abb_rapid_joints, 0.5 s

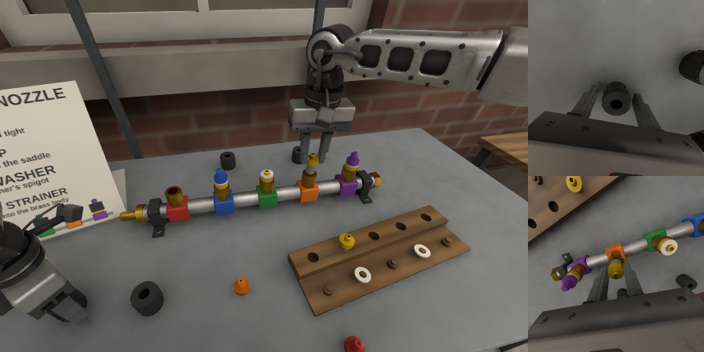R joints 102 28 -101 78 -78 87 -131, 521 -142 953, 0 0 -100, 0 100 0, 27. L joints 105 80 -122 132 -100 76 17, 302 304 841, 0 0 -100, -59 -81 0, 60. Torso joints 364. Base. Camera 124 -7 1246, 76 -6 -65, -8 -100 0
T_ROB_R: MoveAbsJ [102.5,28.2,-101.3,78.3,-78.1,87.0,-131.1], vmax, fine, tool0;
T_ROB_R: g_MoveTo 26.7;
T_ROB_L: MoveAbsJ [104.9,80.2,-122.1,132.2,-100.0,75.5,16.6], vmax, fine, tool0;
T_ROB_L: g_MoveTo 60.3;
Set_torso [364.1];
Set_base [0.0,0.0,0.0];

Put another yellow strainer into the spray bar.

T_ROB_R: MoveAbsJ [99.9,28.3,-102.2,78.8,-79.9,84.4,-130.7], vmax, fine, tool0;
T_ROB_R: g_MoveTo 22.7;
Set_base [-0.2,0.0,0.0];
